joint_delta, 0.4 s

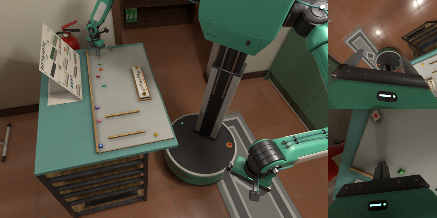R joints -47 76 -22 57 -43 29 -59, 100 -839 38, 1 -1 -100, 9 100 -1, 2. L joints 57 42 -62 93 66 -95 44, 630 245 303, 0 1 -100, 0 -100 -1, 110. Torso joints 888. Base. Camera 1039 115 1063, -57 -26 -78, -48 87 6

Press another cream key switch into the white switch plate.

R359639448623863410314498 L500500500498500501499500 T501
